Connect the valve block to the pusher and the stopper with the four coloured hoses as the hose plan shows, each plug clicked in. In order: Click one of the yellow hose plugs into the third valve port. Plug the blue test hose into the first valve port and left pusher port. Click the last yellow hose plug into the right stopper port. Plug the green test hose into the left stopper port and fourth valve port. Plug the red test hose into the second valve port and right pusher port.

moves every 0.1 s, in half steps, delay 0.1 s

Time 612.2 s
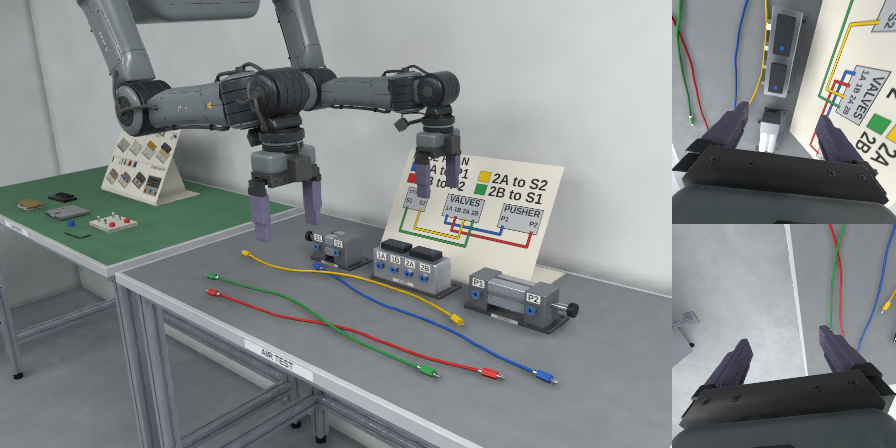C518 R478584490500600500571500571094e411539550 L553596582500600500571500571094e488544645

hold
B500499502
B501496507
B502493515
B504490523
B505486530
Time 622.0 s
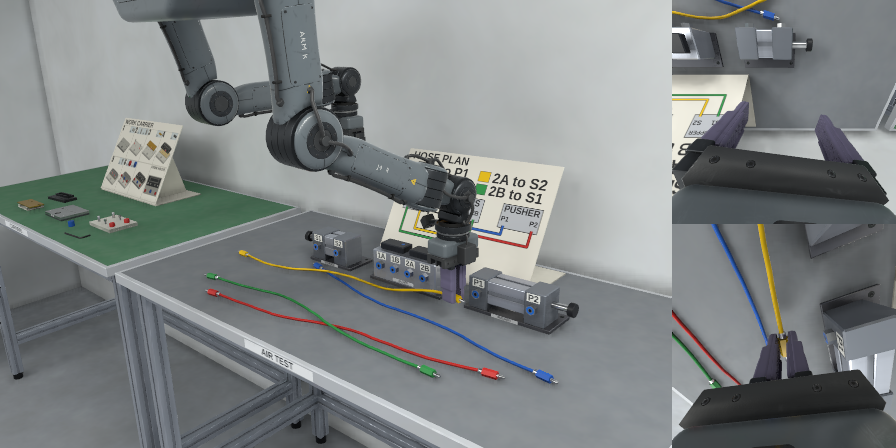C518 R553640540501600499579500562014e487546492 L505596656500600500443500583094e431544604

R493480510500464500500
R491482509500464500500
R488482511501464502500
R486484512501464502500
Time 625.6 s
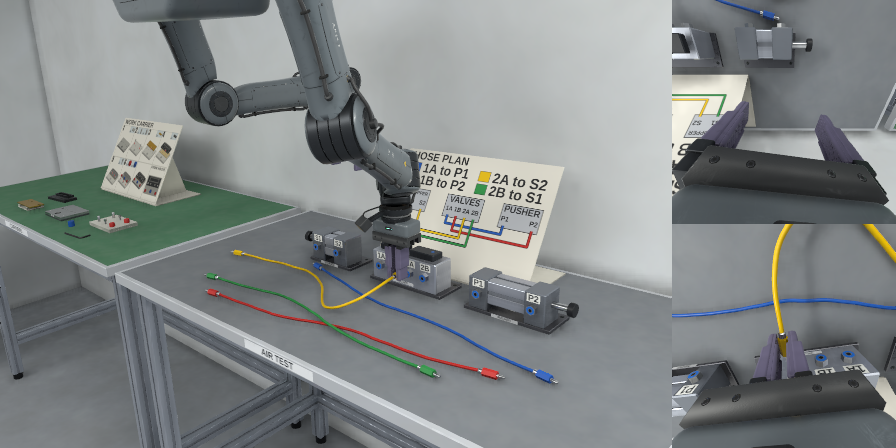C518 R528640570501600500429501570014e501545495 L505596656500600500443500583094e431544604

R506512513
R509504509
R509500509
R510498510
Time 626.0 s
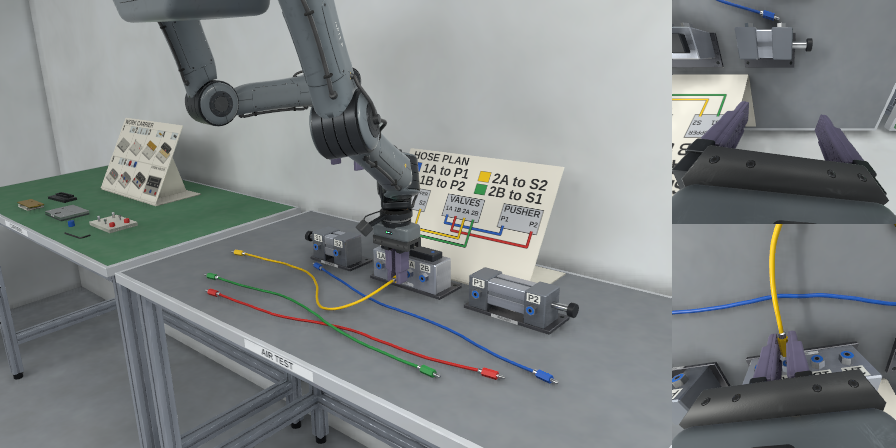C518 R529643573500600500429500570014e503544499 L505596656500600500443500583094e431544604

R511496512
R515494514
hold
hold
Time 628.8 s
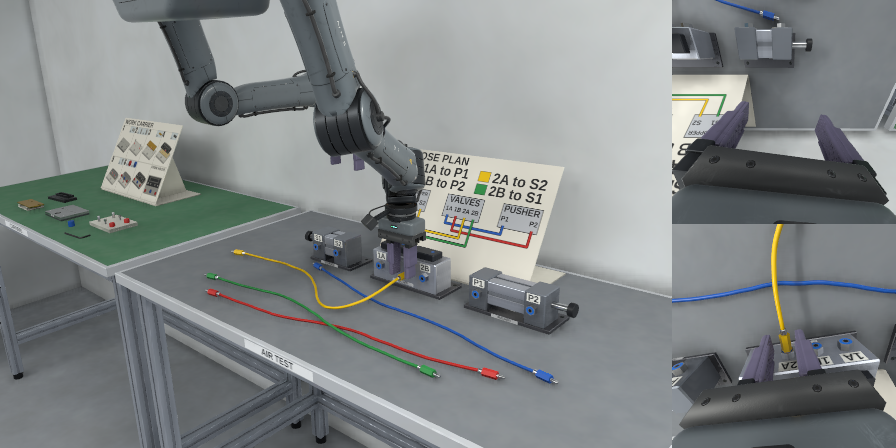C518 R532639575500600501429500570032e504543501 L505596656500600500443500582094e431544604

R537460427498514501500
R542476421500526500500
R540488425500534500500
R534494434500536500500
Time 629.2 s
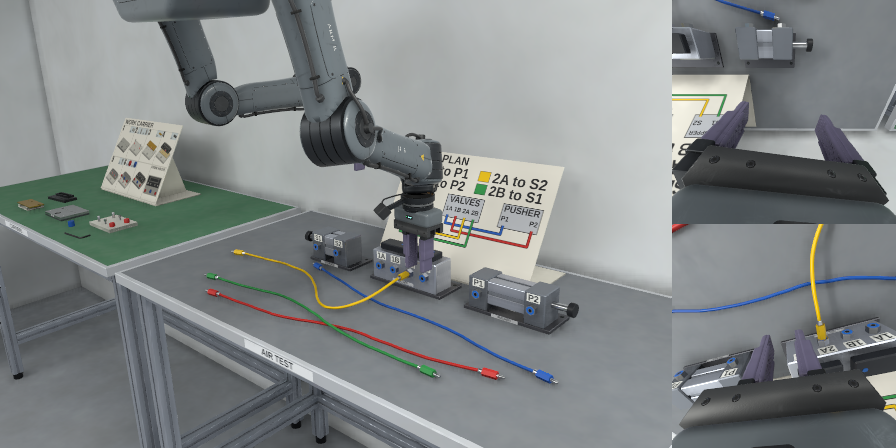C518 R540631560500600501440500580032e500545489 L505596656500600500444500583094e431544604

R531496444500538500500
R528498446498538501500
R528500446498538501500
R529500448499538498500
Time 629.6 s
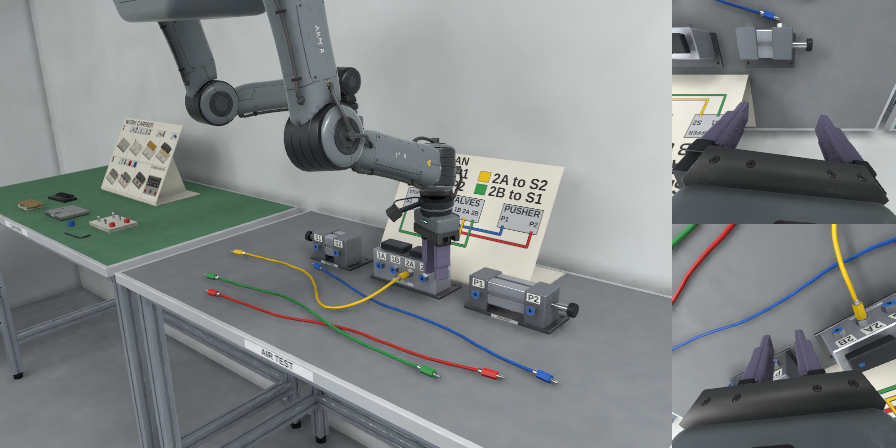C518 R547630547499600500465499594032e494546483 L505596656500600500443500583094e431544604

R529500448499536498500
R528500446500536500500
R528502446500536500500
R529502445500536500500
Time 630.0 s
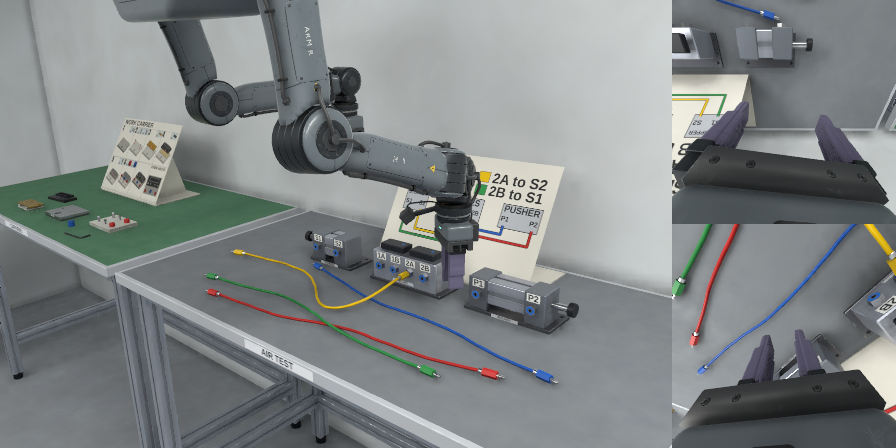C518 R553630535500600500493500600032e490546481 L505596656500600500444500583094e431544604

R531504446500538500500e495500493
R529504448499538498500
R529504448499536498500
R528504446500536500500
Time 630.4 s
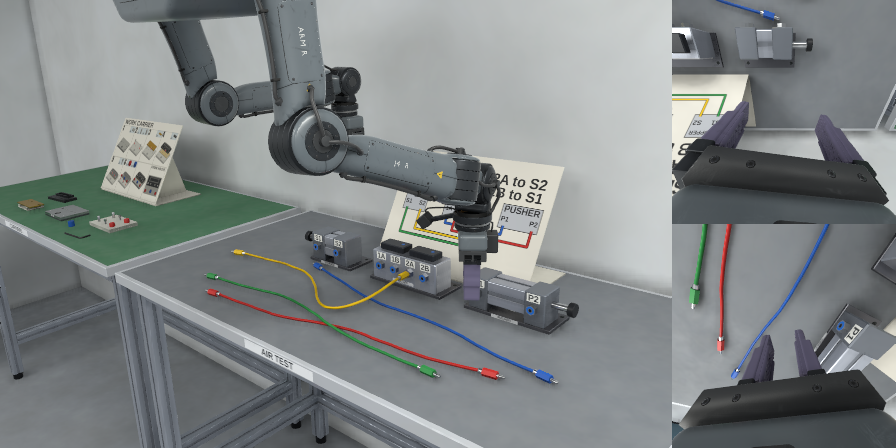C518 R560631523500600500521500598032e488546479 L505596656500600500443500583094e431544604

R528504446500538500500
R529504448500536500500
R529506448500536500500
R529506448500536500500
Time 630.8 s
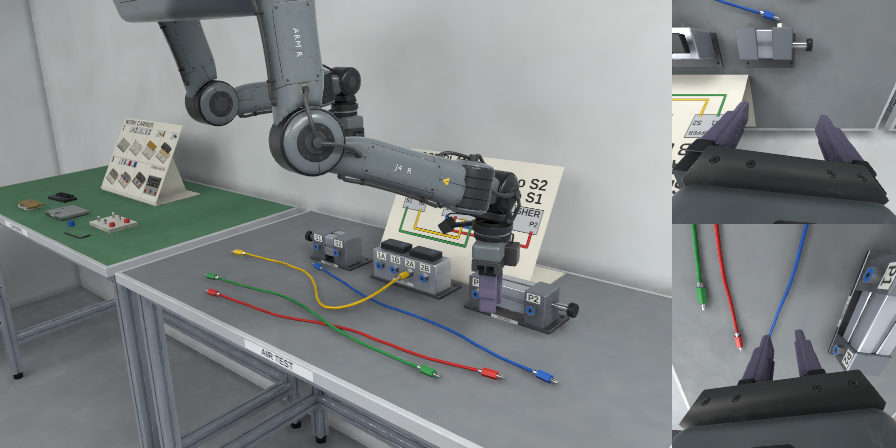C518 R566632511500600501547499588032e488546480 L505596656500600500443500583094e431544604

R528508446498538501500
R530510442497538500500
R532510438499536498500
R534510437500528500500
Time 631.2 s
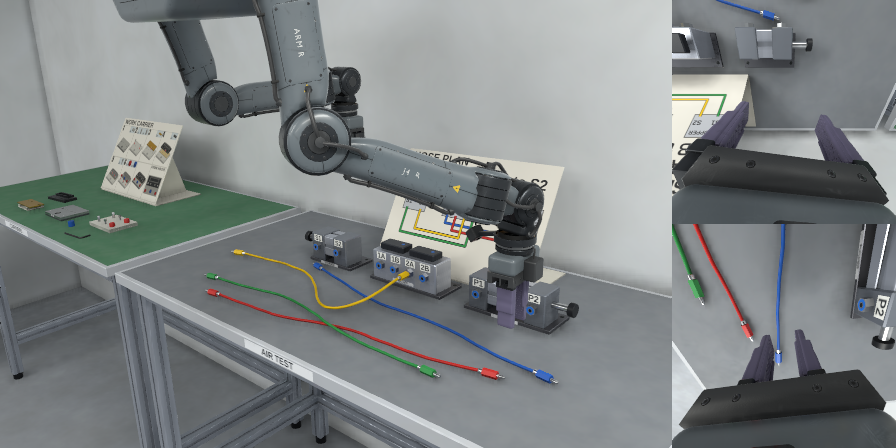C518 R572634499500600500571500571032e491546482 L505596656500600500443500583094e431544604

R532512441500520500500
R529514450499512498500
R520514459
R514510475500502500500
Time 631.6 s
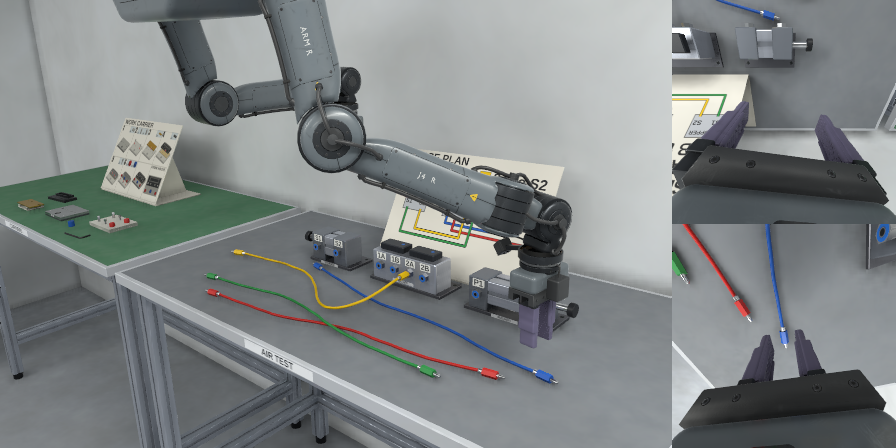C518 R579637487500600500580500561032e497545481 L505596656500600500444500583094e431544604

R508508484
hold
R500502497
hold
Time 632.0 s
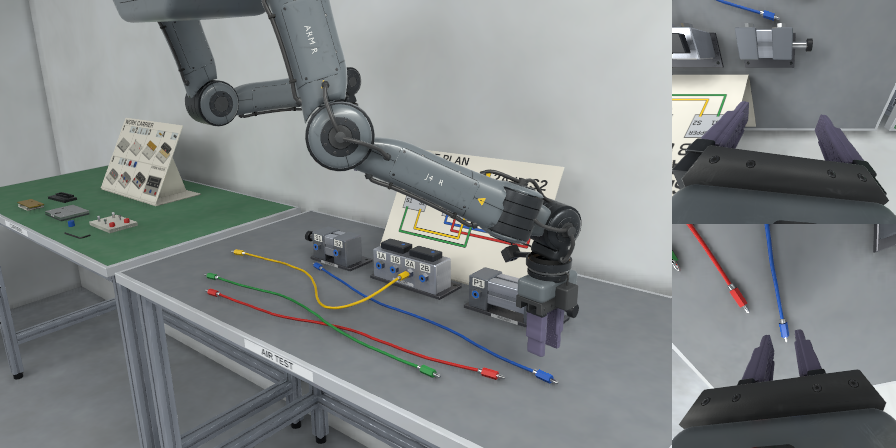C518 R580639484500600500580500560032e500544480 L505596656500600500443500583094e431544604

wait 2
L500502500500498500500
L499504498500494500500
L497506495501490502500
L493512493503486500500
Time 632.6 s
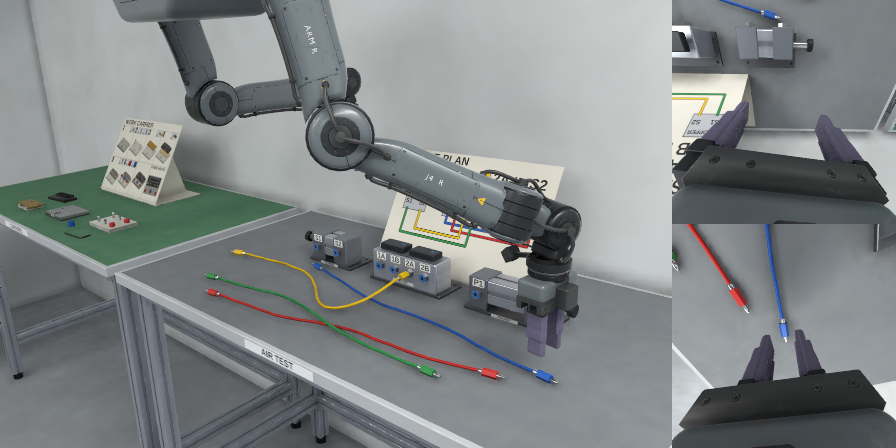C518 R580639484500600500580500560032e500544479 L505596656500600500442500581094e431544604

L491516491503480500500
L489518488503474500500
L490522485504470499500
L487526482504466499500
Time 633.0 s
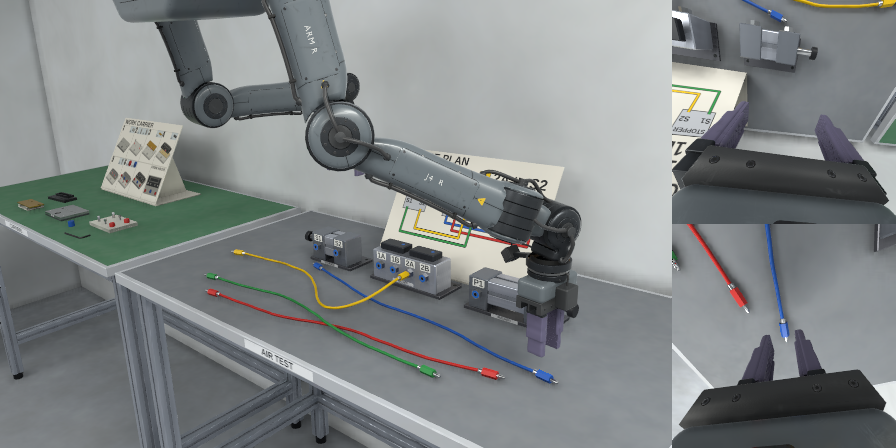C518 R580639484500600500580500560032e500544479 L503599654499600502430498572094e428545603

L485528479503464500500
L484530474503460500500
L482532471504458499500e470504492
R500500500 L481532469503456498500e465504493
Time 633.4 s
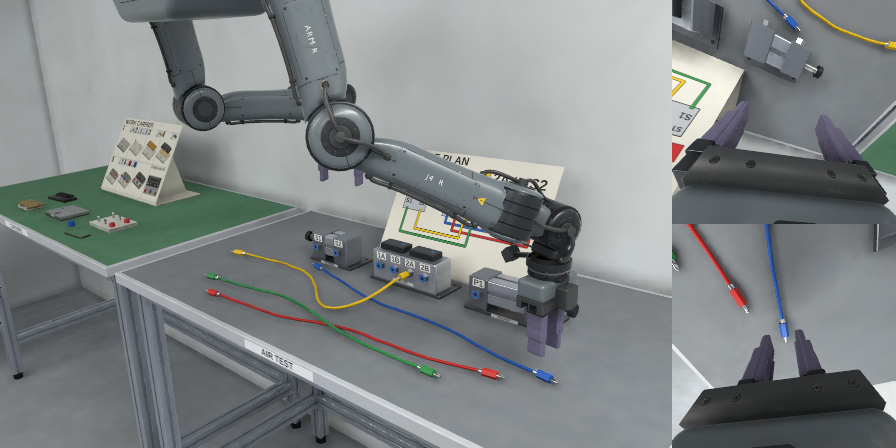C518 R580639484500600500580500560032e500544480 L500605649498600505413496549094e423545601

L480532468502456496500e470502492
L479532463499454496500e470502489
L481532459499454496500e472502488
L477532460499456496500e470502489
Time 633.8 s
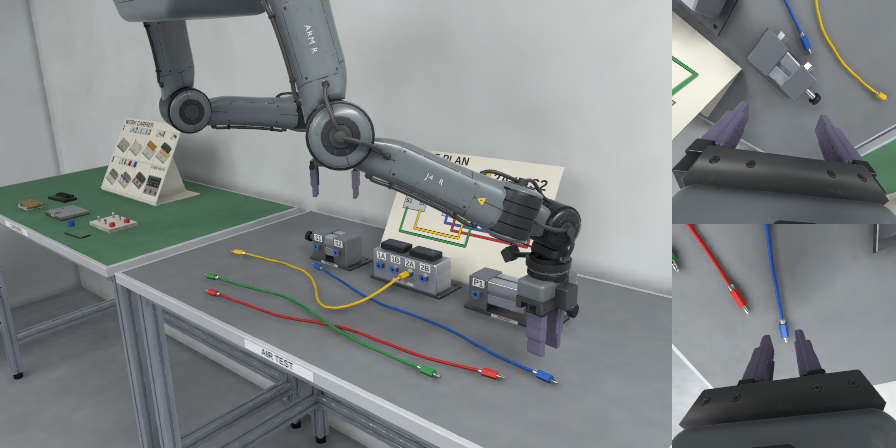C518 R580639484500600500580500560032e500544480 L496613642499600506401498517094e416546600

L477530460498458497500e470502489
L478528459498458497500e473500490
L478526459496460498500e474500491
L479524461496464498500e477498492
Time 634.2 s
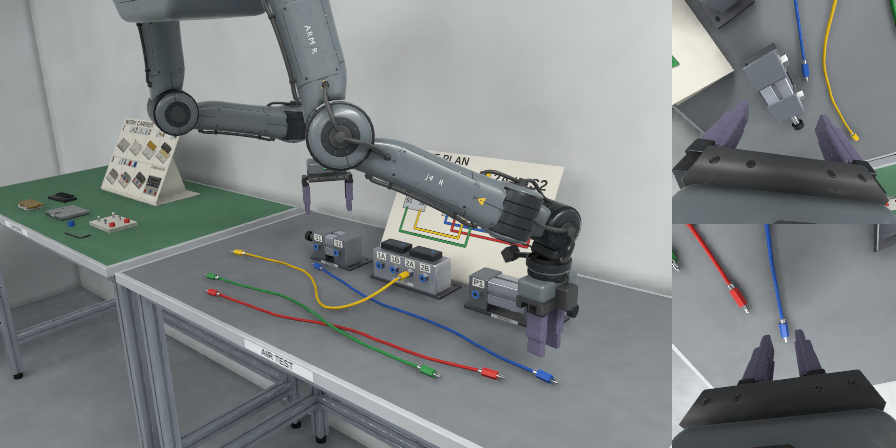C518 R580639484500600500580500560032e500544480 L491619633499600505401500484094e410546598

L479522463496468498500e477498492
L481518467496470498500e480498492
L483514473497476500500e484500494
L489510478497482500500e489500495
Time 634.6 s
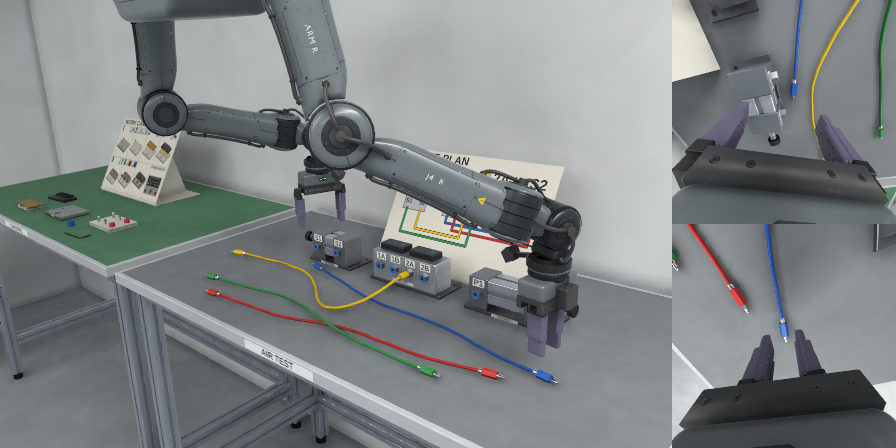C518 R580639484500600500580500560032e500544479 L486624625500600502409501459094e405546596

L492508481497486500500e492500496
L494506487497490500500e495500496
hold
hold
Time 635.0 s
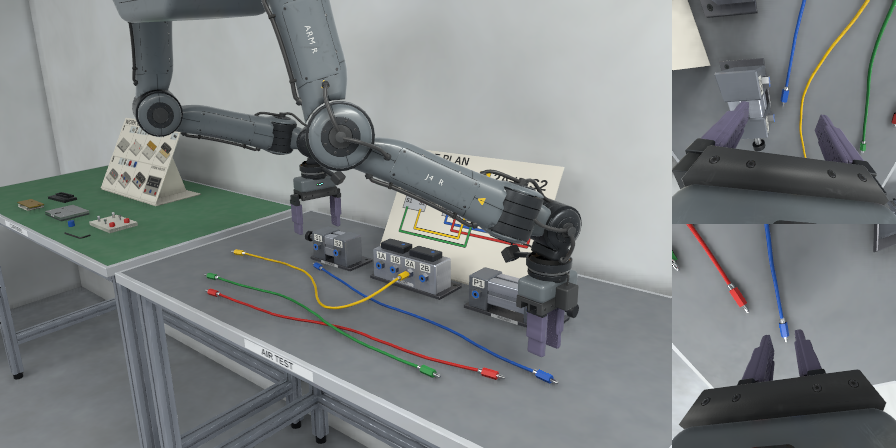C518 R580639484500600500580500560032e500544480 L484626621500600500414500449094e403546595

L500500500
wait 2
R500506500 L500506500500500500460
R500514500 L497512500500498500460
R500518500 L497512500501498502460
